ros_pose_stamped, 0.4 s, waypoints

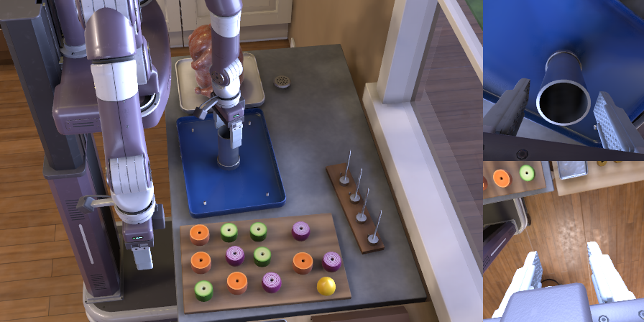R 78 -546 1161, 0 0 -100, 1 -100 0, 56. L 283 -47 925, 1 0 -100, -40 92 0, 76. Base. Camera 182 -1234 2195, 8 65 -76, 99 -12 0
right_pose: {position: {x: 0.0776, y: -0.5463, z: 1.1613}, orientation: {x: 1.000, y: 0.005, z: -0.002, w: 0.001}}
right_gripper: {position: 0.0560}
left_pose: {position: {x: 0.2835, y: -0.0467, z: 0.9250}, orientation: {x: -0.205, y: 0.979, z: -0.002, w: 0.003}}
left_gripper: {position: 0.0759}
base: {forward: 0.0000, left: 0.0000, turn_left: 0.000}

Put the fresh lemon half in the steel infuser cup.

right_pose: {position: {x: 0.1573, y: -0.5327, z: 1.1044}, orientation: {x: 0.998, y: 0.065, z: 0.002, w: 0.004}}
left_pose: {position: {x: 0.3197, y: -0.0170, z: 0.9548}, orientation: {x: -0.205, y: 0.979, z: -0.002, w: 0.003}}
base: {forward: -0.0002, left: 0.0000, turn_left: 0.000}
